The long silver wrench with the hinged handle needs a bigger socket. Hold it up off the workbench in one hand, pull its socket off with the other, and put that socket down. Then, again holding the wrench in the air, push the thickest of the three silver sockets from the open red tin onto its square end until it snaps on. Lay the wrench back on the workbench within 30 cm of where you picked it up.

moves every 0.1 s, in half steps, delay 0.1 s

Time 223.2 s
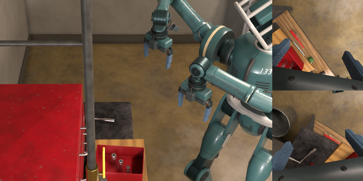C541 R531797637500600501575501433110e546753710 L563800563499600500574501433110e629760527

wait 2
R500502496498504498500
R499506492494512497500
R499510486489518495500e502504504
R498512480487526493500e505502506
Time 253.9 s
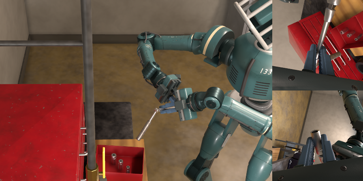C541 R556799566557519420540409507016e522803683 L531787551424556532521568430007e643778513

R513506509
R509504507
hold
R500498500
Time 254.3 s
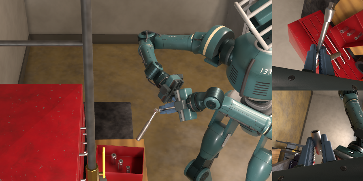C541 R558800567557519420540409507016e523802684 L531787551424556532521568430007e643778513

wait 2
R500500500
R501504510
R505510528502498502500
R492522539509496511500
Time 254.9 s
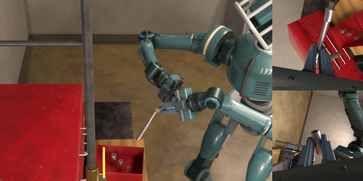C541 R558800568557519420541409507016e524801687 L531787551424556532521568430007e643778513

R464542542518490524500e504472524
R435556538526484536500e498480504
R421560534530482539500e490488481
R415564530532482541500
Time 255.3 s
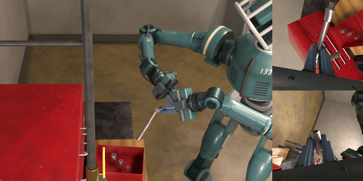C541 R549809577558541430557418499016e524797689 L531787551424556532521568430007e643778513

R412562529534482543500
R412562529534482543500
R412560529532480543500
R408560529532480543500
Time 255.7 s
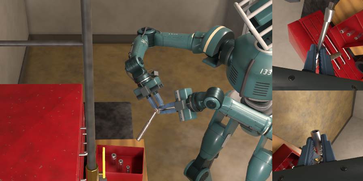C541 R531823584549572451579440491016e520798681 L531787551424556532521568430007e643778513

R408558527534482543500
R408558529534482543500
R406558529532482543500
R406558529532482543500
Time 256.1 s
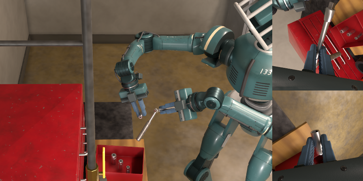C541 R511835590530593477594468492016e518798672 L531787551424556532521568430007e643778513

R406558529532482543500
R422566522526484536500e498502474
R445584513519490526500e500510482
R471586507512494517500
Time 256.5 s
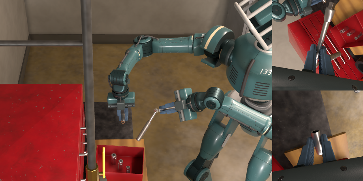C541 R494848596505600499600495500016e517799666 L531787551424556532521568430007e643778513

R488572501
R498550500
R502534500
R502522498
